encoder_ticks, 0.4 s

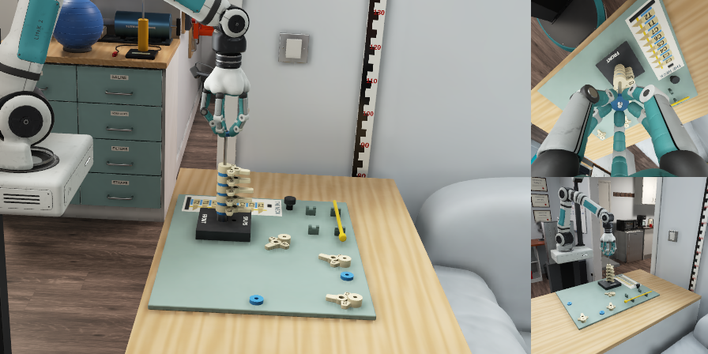R joints -24 8 111 0 62 24, 480 187 271, -1 0 -100, 100 0 -1, 25, tips 0 -18 147, 19 -6 147, 12 17 147, -13 17 146, -19 -6 147. Torso joints 691. Base. Camera 529 -1547 802, 3 94 -35, 100 -1 6
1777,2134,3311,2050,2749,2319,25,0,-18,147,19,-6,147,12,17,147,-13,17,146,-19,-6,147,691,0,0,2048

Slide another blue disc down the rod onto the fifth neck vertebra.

1777,2137,3315,2050,2742,2319,10,0,-16,146,16,-6,146,10,14,146,-11,16,145,-17,-5,146,691,0,0,2048
